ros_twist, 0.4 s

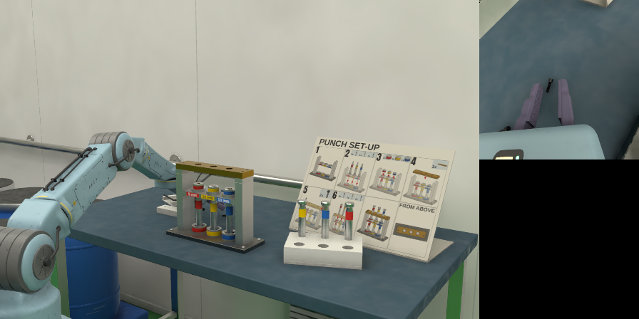R 818 100 44, 58 -61 -54, -72 -69 0, 27. Base. Camera -463 -901 497, 80 58 -18, 59 -81 0

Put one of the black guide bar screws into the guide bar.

twist: {linear: {x: 0.048, y: 0.000, z: -0.069}, angular: {x: 0.00, y: 0.00, z: 0.00}}
gripper: {position: 0.027}
cmd_vel: {linear: {x: 0.000, y: 0.000}, angular: {z: 0.000}}
